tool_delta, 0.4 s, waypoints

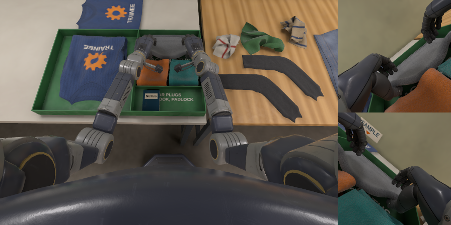R 80 640 576, -13 84 53, -20 -54 82, 40, tips 15 19 124, 21 74 125, 4 74 125, -13 75 122, -27 76 110. L -81 641 575, 14 84 53, -21 55 -81, 39, tips 15 -20 124, 21 -74 125, 4 -74 125, -13 -75 122, -28 -76 110. Base. Head 0 69. Camera 683, 0 93 36, 100 0 0

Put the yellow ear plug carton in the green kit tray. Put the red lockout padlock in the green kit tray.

R503497485501500500501t500500500i500500500m500500500r500500500l500500500 L503501485498501500501t500500500i500500500m500500500r500500500l500500500 B500500500
